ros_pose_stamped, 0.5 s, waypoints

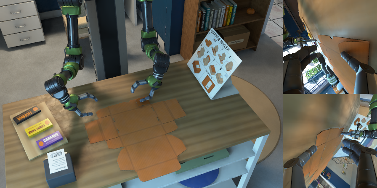R 550 -256 61, 7 86 -50, -39 49 78, 66, tips 0 -42 146, 12 41 147, -12 41 147. L 546 2 52, 10 -86 -50, 38 50 -78, 61, tips 0 38 145, 12 -41 147, -12 -41 147. Base. Camera 1705 -360 1241, -68 22 -70, 33 94 -2
right_pose: {position: {x: 0.5503, y: -0.2563, z: 0.0613}, orientation: {x: -0.157, y: 0.852, z: 0.482, w: 0.131}}
right_gripper: {position: 0.0659}
right_thumb: {thumb_x: 0.0000, thumb_y: -0.0424, thumb_z: 0.1457}
right_index: {index_x: 0.0115, index_y: 0.0405, index_z: 0.1467}
right_middle: {middle_x: -0.0115, middle_y: 0.0405, middle_z: 0.1467}
left_pose: {position: {x: 0.5460, y: 0.0016, z: 0.0519}, orientation: {x: 0.146, y: 0.855, z: -0.478, w: 0.140}}
left_gripper: {position: 0.0610}
left_thumb: {thumb_x: 0.0000, thumb_y: 0.0376, thumb_z: 0.1452}
left_index: {index_x: 0.0115, index_y: -0.0406, index_z: 0.1466}
left_middle: {middle_x: -0.0115, middle_y: -0.0405, middle_z: 0.1468}
base: {forward: 0.0000, left: 0.0000, turn_left: 0.000}

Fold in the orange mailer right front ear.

right_pose: {position: {x: 0.5509, y: -0.2337, z: 0.0420}, orientation: {x: -0.157, y: 0.852, z: 0.482, w: 0.130}}
right_gripper: {position: 0.0665}
right_thumb: {thumb_x: 0.0000, thumb_y: -0.0432, thumb_z: 0.1451}
right_index: {index_x: 0.0115, index_y: 0.0414, index_z: 0.1469}
right_middle: {middle_x: -0.0115, middle_y: 0.0414, middle_z: 0.1469}
left_pose: {position: {x: 0.5459, y: 0.0000, z: 0.0413}, orientation: {x: 0.143, y: 0.854, z: -0.482, w: 0.133}}
left_gripper: {position: 0.0976}
left_thumb: {thumb_x: 0.0000, thumb_y: 0.0742, thumb_z: 0.1401}
left_index: {index_x: 0.0115, index_y: -0.0409, index_z: 0.1467}
left_middle: {middle_x: -0.0115, middle_y: -0.0409, middle_z: 0.1468}
base: {forward: 0.0002, left: 0.0002, turn_left: 0.000}
